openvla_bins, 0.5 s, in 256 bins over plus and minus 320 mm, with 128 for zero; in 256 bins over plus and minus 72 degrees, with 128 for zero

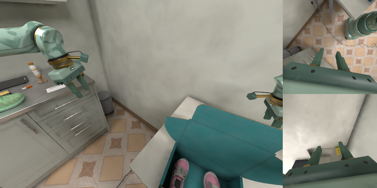R 587 130 460, 29 81 51, 44 -58 68, 56. L -255 -12 441, 19 75 63, -17 66 -73, 40. Base. Head 0 38. Camera 1395, 0 -79 -62

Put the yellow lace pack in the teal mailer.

164 148 130 125 138 118 130 128 128 128 128 128 128 93 128 128 128 128 128
